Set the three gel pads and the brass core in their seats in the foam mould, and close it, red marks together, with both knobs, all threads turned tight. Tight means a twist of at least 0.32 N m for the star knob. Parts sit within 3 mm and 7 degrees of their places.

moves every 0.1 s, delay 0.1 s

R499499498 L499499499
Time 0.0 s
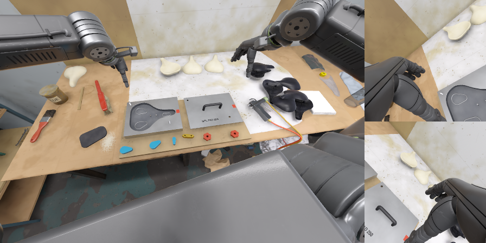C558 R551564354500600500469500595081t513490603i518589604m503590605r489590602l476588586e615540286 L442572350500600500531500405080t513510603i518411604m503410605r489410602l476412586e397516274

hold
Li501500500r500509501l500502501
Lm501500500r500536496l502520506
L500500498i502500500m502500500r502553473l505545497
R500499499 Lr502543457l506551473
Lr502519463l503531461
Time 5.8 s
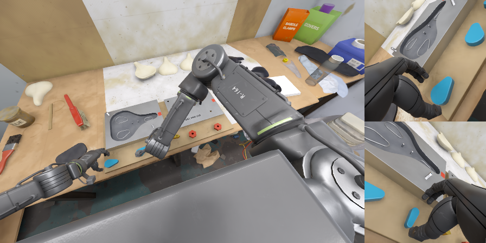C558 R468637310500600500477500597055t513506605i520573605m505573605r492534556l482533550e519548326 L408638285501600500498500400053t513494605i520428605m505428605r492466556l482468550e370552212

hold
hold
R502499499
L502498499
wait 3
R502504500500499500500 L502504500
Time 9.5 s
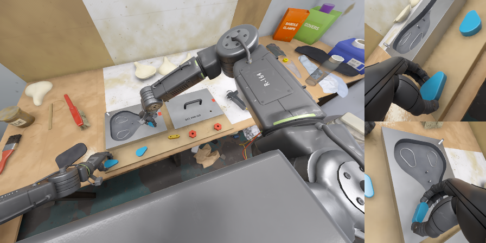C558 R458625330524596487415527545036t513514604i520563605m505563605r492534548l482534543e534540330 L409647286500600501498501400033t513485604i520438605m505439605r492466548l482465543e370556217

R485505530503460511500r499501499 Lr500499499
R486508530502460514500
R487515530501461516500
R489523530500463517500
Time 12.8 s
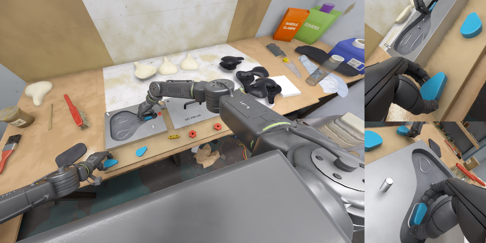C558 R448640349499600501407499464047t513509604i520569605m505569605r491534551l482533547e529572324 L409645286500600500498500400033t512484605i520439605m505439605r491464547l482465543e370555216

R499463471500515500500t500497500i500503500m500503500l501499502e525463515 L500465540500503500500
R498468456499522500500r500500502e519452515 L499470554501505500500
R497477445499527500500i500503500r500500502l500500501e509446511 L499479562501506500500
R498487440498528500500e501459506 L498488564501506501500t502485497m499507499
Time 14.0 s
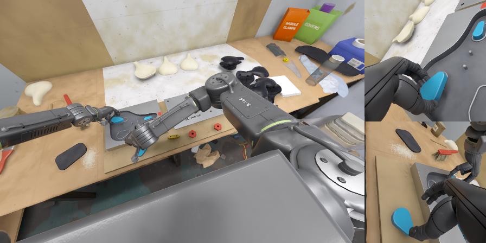C558 R444633301500600500411501545053t513506604i520572605m505571605r492533556l482533550e530568325 L406635343500600501481501402033t512484605i520438605m504439606r491464547l482465543e379549259

hold
L501503503501501500500
L500501500
hold
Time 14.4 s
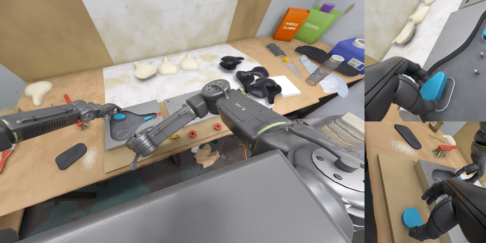C558 R443637299500600500413500549053t513506604i520572605m505571605r492533556l482533550e528573323 L406637347500600502480502402033t512484605i520438605m504439606r491464547l482465543e383551264

hold
hold
R502505500 L502505497502498500500
R502510500500499500500 L502510496503497500500
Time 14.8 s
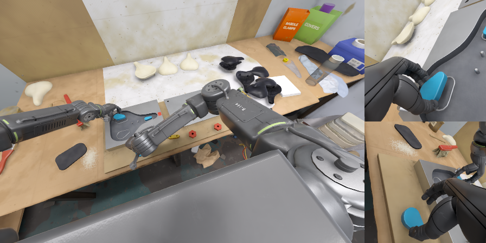C558 R443637299500600500413500548053t513506604i520572605m505571605r492533556l482533550e528573323 L406637348500600502480502402033t512484605i520438605m504439606r491464547l482465543e383552265

R501517499 L502513496503497500500
R501520500 L501512497t502489498i499506499m500505498
R501519499501499500500 L501508498502499500500t501496500i500502500m500502500
R501515499t500503500i500497500m500497500 L501505499501499500500t500501500i500499500m500499500
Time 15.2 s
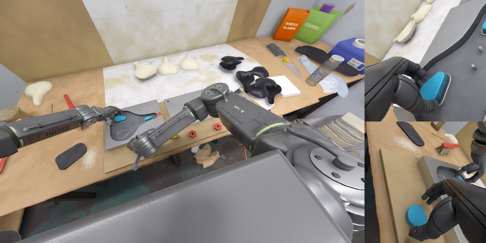C558 R443643299501600500412501548053t513506604i520572605m505571605r492533556l482533550e528575322 L406641347500600505482505402033t513485605i520438605m504439606r491464547l482465543e383556263

R501509499t500505500i500495500m500495500 Li500499500m500499500
R501505500t500505500i500495500m500495500 Lt500501500i500498500m500498500
Rt500505500i500495500m500495500 Lt500502500i500498500m500498500
R501501500t500504500i500495500m500495500 Lt500505500i500495500m500494500r500501501l500500501
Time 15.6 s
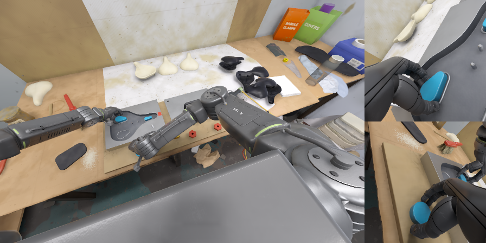C558 R443646299501600500412500547044t513511604i520567605m505567605r492533556l482533550e528578321 L406642347500600506483506402038t513487605i520436606m504437606r491464547l482465543e382557263

R501501499t500504500i500495500m500495500 L502499499i500496500m500496500r501502503l500501503
Rt500504500i500495500m500495500 Lt500502500i500498500r500501505l500501502
Rt500499500i500495500m500499500 Lt500499500l501501504
Rt500503499i500498499m500498499 Lr500500502
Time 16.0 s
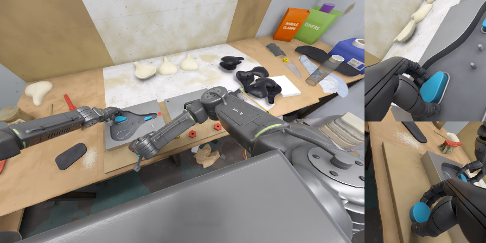C558 R443646299501600500412500547036t513514605i520562606m505562606r492533556l482533550e528578321 L406642347500600506483506402046t512491605i520432606m505432606r491466551l482466546e383557263

Rt501510498i500497499m500496498r500500498l500500499 Lm501500500r500500502l501501503
Rt501515498i499496499m500494498l501500498
Rt501511499m500495499r500500497 Lr500500502
Rm500494499l501500498 Lr500500502l500500501
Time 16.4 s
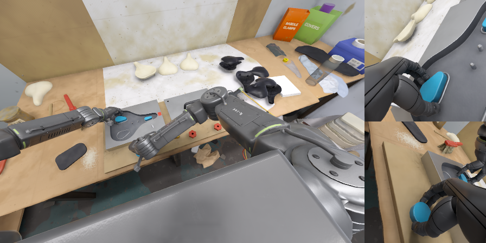C558 R443647299501600500412500547034t513516604i520562605m505562605r492533554l482533548e528578321 L406642347500600506483506402044t513489605i520432606m505432606r491466554l482467549e382557263

Rr500500498l500500498 L501499498
Ri500495499r500500498l500500498
hold
Rr500500498l500500498 L502499499
hold
Rt500510498r500500498l500501498
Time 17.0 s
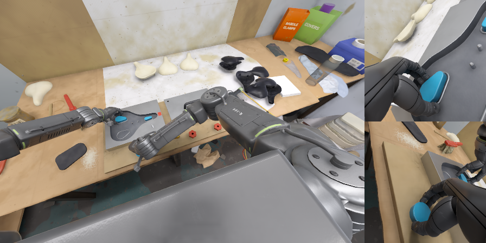C558 R443647299501600500412500547034t513515604i520561605m505561605r492533550l482533545e528578321 L406642347500600506483506402044t513489605i520432606m505432606r492466555l482467550e382557262

hold
R501495500 L501496499
R501487500r500501499l500501499e499490505 L501490499
R494475506500501501500e495482507 L500480505500499500500
R482463515500503500500 L498470516498498500500
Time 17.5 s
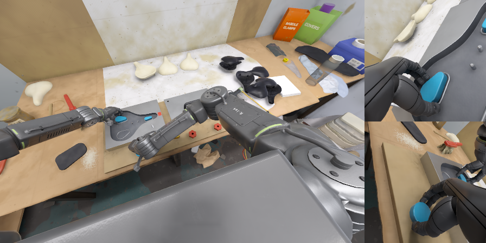C558 R443645299501600501412500547034t513515604i520561605m505561605r492533549l482534543e528577321 L406641347500600506483506402044t513489605i520432606m505432606r492466555l482467550e382557262

R467462528500506500500 L496464529497496500500e514473525
R452471539501509500500r500501499 L494464539496495500500
R444484546501511501500e460496486 L494470539496495500500
R441495548501511501500t501512498i499495499e459513476 L496478532497496500500
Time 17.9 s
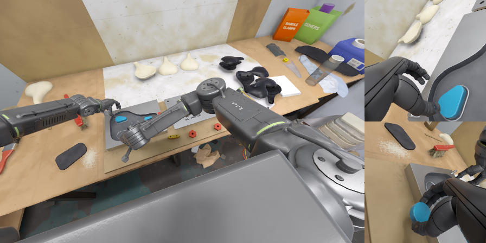C558 R434635307501600501415500552034t513515604i520561605m505561605r492534548l482535543e522570322 L404631354500600503487503401044t513489605i520432606m505432606r492466555l482467550e385550268

R450504541501509501500t501513498i499494499m500493498r499501499e464524471 L498485520499497500500
R466510529501507501500t501515497i499493499e473527472
R482512516e484522479 L501496503
R493509507m500492498r500501500
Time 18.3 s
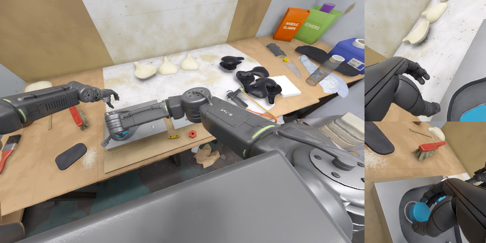C558 R417634320501600501421500561033t513516604i520561605m505561605r491536547l482535543e510575314 L403626363500600500491500400044t513489605i520432606m505432606r492466555l482467550e390548273

hold
hold
R501500500 L501499499
hold
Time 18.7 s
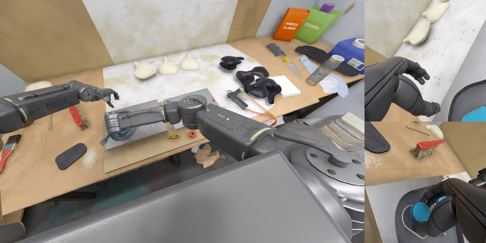C558 R415637322500600501422499562033t513516604i520561605m505561605r491536547l482535543e508578311 L403625363500600501491501400044t513489605i520432606m505432606r492466555l482467550e390548273

R501500499
R501505499502500501500
R501510499503500502500e501511494
R501512499503500502500e502515492
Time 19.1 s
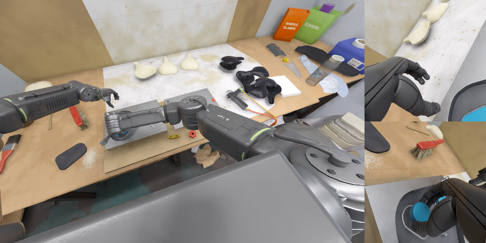C558 R414638323500600502422498562033t513516604i520561605m505561605r491536547l482535543e508578311 L403625363500600501491501400044t513489605i520432606m505432606r492466555l482467550e390548273

R501512499502500502500t501511498i500495499m500494498e501515491
R501508499t500504500i500498500m500498500
R501505499t500499500i500501500m500501500
Rt500499500m500501500
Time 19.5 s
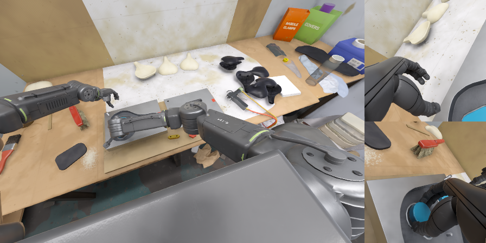C558 R414641323498600505422495562034t513515604i520561605m505562606r491536547l482535543e508583309 L403625363500600501491501400044t513489605i520432606m505432606r492466555l482467550e390548273

Rt500499500i500502500m500502500
Rt500498500i500503500m500502500
Rt500496500i500504500m500504500
hold
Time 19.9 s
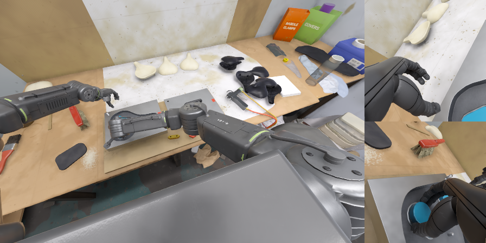C558 R414642322498600505422495562039t513513604i520564605m505564606r491536547l482535543e508583308 L403625363500600501491501400044t513489605i520432606m505432606r492466555l482467550e390548273

Rt500498500m500503500r500500501l500500501
R502494499t500501500i500501500r500498503l500500502
R502486499t500501500i500501500r500499502l500499502
R512477504500502500500r500499505l501498504
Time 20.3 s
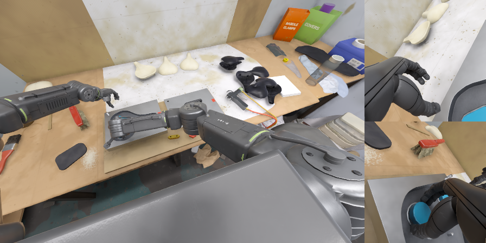C558 R414641322498600505422495562044t513511604i520566605m505568606r491535549l481535544e508583309 L403625363500600501491501400044t513489605i520432606m505432606r492466555l482467550e390548273

R527468511500504500500l500499503
R546467521499507500500t500505500i500495500m500494500r500499505l501499505 L505499497t500495500i500505500m500506500
R562473529499509500500e556492530 L512499494500499500500
R572483534499511500500t500505500i500495500m500494500e564494526 L525500487499498500500t500495499i500506499m500505499
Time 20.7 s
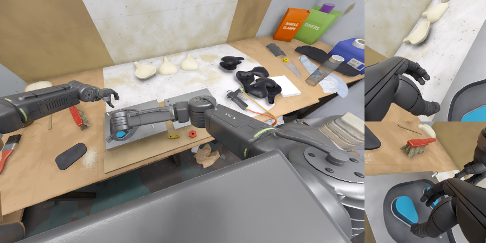C558 R424632327498600504425495566039t513513605i520564605m505565606r491534554l482533549e516581314 L403625363500600501491501400039t513487605i520435606m505435606r492466555l482467550e390548273

R577490537499512499500t500504500i500495500m500495500e567494521 L539501479499497500500i499502499e497496497
R579494537499512499500t500504500e568494515 L553501472500496500500t500493499i499503500m500504499r500500499e496500495
R579496538499512499500t500504500e568493510 L563502466500495500500t500501500i500499500m500501500r500500501
R579497538499512499500t500504499i500498500m500497499l500500499e567491505 L569502464501494500500t500495500i500503500m500503500r500500499
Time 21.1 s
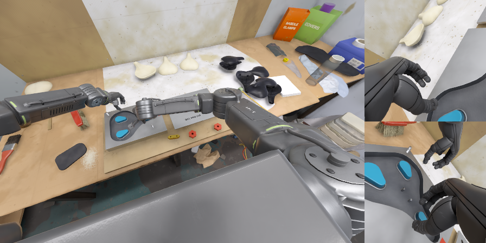C558 R448628339498600504434496575028t513518605i520559605m505559606r491534555l482533550e537579322 L416626356500600500494500400029t513481604i520439605m505440605r492466555l482467550e388546272

R579498538498512499500t500501500i500499500m500499500e566490500 L572502464501494500500t500501500i501500500m500499500r500500501
R579498538498512499500e563488496 L573502464501494500500
R578498538499512499500m500501500e560487492 L573502463500495500500i500499500m500498500
R578498537499512499500e557485489 L572503462500495499500
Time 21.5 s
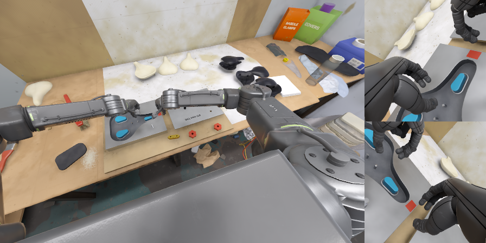C558 R473628352499600502445498583025t513520604i520558605m505558606r491534555l482533550e559576323 L439627345499600500501500400029t513481604i520439605m505440605r492466556l482467550e389550273

R578498537499512499500t500501500l500500501e553484487 L572503462500494499500
R576497536499512499500e548484485 L571504462500494499500e536515529
R573497535499512499500e542484485 L572505463500494500500e545515531
R562497530499510500500 L569509464500495500500e554506534
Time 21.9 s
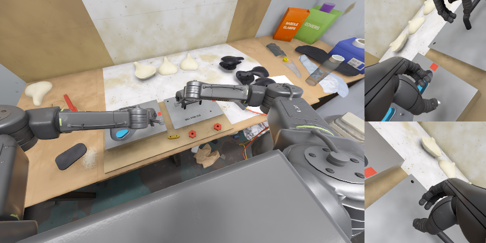C558 R498628364500600501457499590025t513520604i520558605m505558605r491534555l482533550e578571319 L463628332500600500508500400030t513482604i520439605m505439605r492466556l482467550e398555281

R547498522500507500500 L564515466500496500500e557507531
R530498514500505500500 L550519472500496500500e550510523
L532520481
L516517489
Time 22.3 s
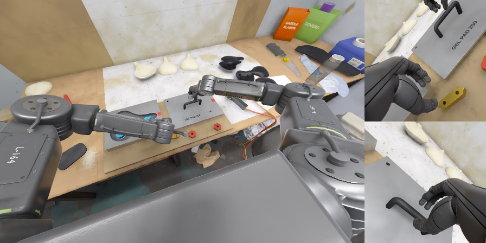C558 R513627371500600500464500593025t513521604i520558605m505558605r491534555l482533550e587567315 L482634322500600501513501401030t513482604i520439605m505439605r492466556l482467550e414558291

hold
hold
hold
R500500499
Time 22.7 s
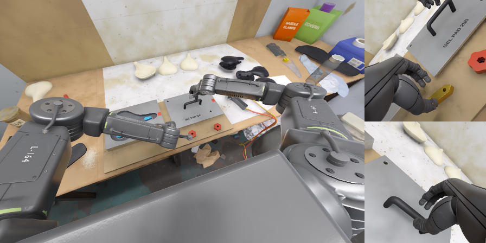C558 R514627372500600500465500594025t513521604i520558605m505558605r491534555l482533550e588567314 L485637321500600500514500401030t513482604i520439605m505439605r492466556l482467550e420561292

hold
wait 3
R498499498 L498500499
hold
hold
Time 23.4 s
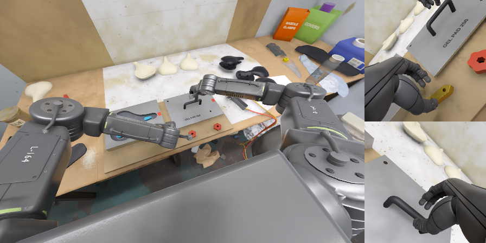C558 R514627372500600500465500594025t513521604i520558605m505558605r491534555l482533550e587567314 L485637321500600500514500401030t513482604i520439605m505439605r492466556l482467550e419561292

hold
hold
L499504499
L500510499500499500500
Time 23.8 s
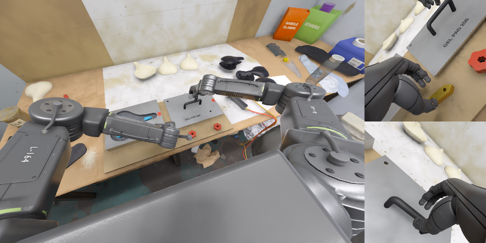C558 R513627372500600500465500594025t513521604i520558605m505558605r491534555l482533550e587567314 L485637321500600500514500401030t513482604i520439605m505439605r492466556l482467550e419561292

L500517499
L501521499
L500519499
L500515498t500498500i500502500m500502500
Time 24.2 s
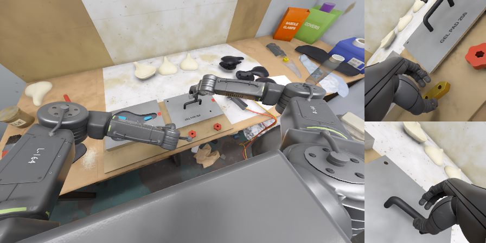C558 R513627372500600500465500594025t513521604i520558605m505558605r491534555l482533550e587567314 L485643321500600500514500401030t513482604i520439605m505439605r492466556l482467550e420565291

L499509499t500496500i500504500m500505500
hold
L499502499t500497500i500504500m500505500
L499501499t500497500i500504500m500505500e502499501
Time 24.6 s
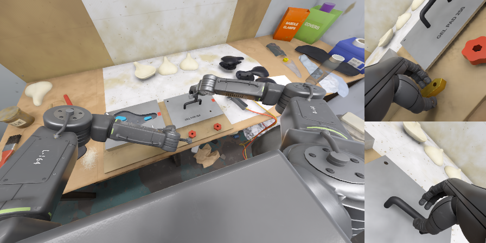C558 R513627372500600500465500594025t513521604i520558605m505558605r491534555l482533550e587567314 L485646321500600500514500401023t513478604i520443605m505444605r492466556l482467550e421568291

L500501499i500504500m500505500e502499501
Lt500497500i500504500m500505500e502499501
Lt500497500i500504500m499500500
Lt500501500i500504500m500499500
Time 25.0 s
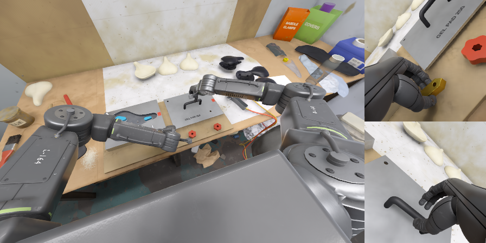C558 R513627372500600500465500594025t513521604i520558605m505558605r491534555l482533550e587567314 L485646321500600500514500401015t513476604i520448605m505449605r492466556l482467550e421567291

hold
Lt500495499i499502499m500504499r500500499
L499495499t501488497i499503499m500507498r500500497l500500498
L499487499t502484495i499505498m500508497
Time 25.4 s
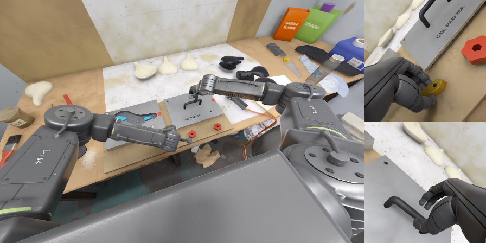C558 R513627372500600500465500594025t513521604i520558605m505558605r491534555l482533550e587567314 L485646321500600500514500401014t512476604i520449605m505449605r492466555l482467550e422567291

L492473502500499500500i499506498l501500498
L482459505500498500500t501486496i499507498r500500498l501499498e480470500
L465453512500497500500m499508497r500500498e469459496
R499499499 L448457519500496500500r500500498l500500498e462449491
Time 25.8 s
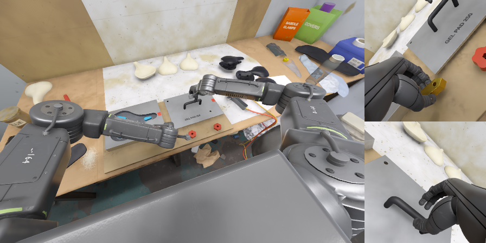C558 R513627372500600500465500594025t513521604i520558605m505558605r491534555l482533550e587567314 L482637322500600500516500401012t513474604i520449605m506450605r492466552l483467547e418563291

L434469524500494500500r500500498l500500498e456455483
L425481527500493500500e452473474
L422491528500493500500r500500498l500499498e454485470
L420498529500493500500e460493470
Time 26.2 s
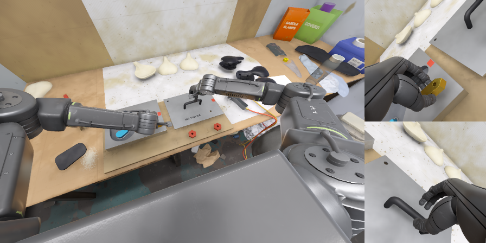C558 R513627372500600500465500594025t513521604i520558605m505558605r491534555l482533550e587567314 L461628330500600500522500402012t513474604i520449605m505450605r492466550l482467545e405549286

L423505528500493501500e467496473
L428513526501494501500r500499499l500499499e477503479
L442519521501495500500e486509486
L461522513501496500500e494512493
